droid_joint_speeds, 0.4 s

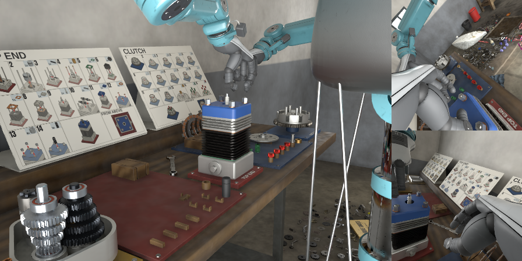R joints 50 4 -28 35 79 -71 -54, 515 -29 210, -32 39 -86, 52 84 19, 21, tips 15 29 125, 21 65 125, 4 65 125. L joints 41 40 -63 107 65 -56 -21, 383 90 222, 1 -1 -100, -27 96 -1, 23, tips 17 -21 107, 16 -74 108, 6 -44 74. Torso joints 513. Base. Camera -312 704 340, 80 -55 -23, -57 -82 -1

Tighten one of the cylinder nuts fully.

[0.00, 0.00, 0.00, 0.00, 0.00, 0.00, 0.00, 0.78, 0.000, 0.000, 0.000, 0.000, 0.000, 0.000, 0.000, 0.000, 0.000, 0.01, 0.07, -0.01, -0.05, 0.23, -0.01, -0.34, 0.83, 0.000, 0.010, 0.001, 0.001, 0.008, -0.002, 0.000, 0.000, -0.003, 0.000, 0.000, 0.000, 0.000]
